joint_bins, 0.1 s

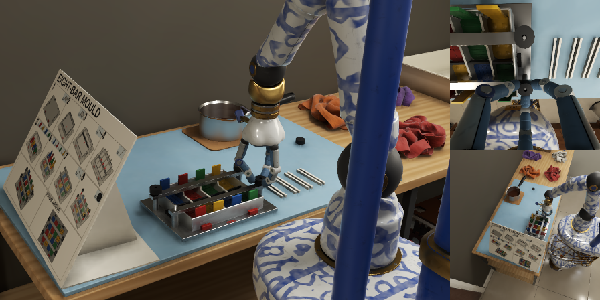R joints -50 9 -54 136 11 39 109, 361 -5 76, 0 0 -100, -52 -85 0, 20, tips 0 -18 146, 16 10 147, -14 9 146. Torso joints 446. Base. Camera -595 789 701, 74 -53 -41, -57 -82 4

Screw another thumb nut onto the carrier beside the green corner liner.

121 130 120 128 132 129 167 10 128 128 128 128 128 128 128 128 128 128 128 128 128
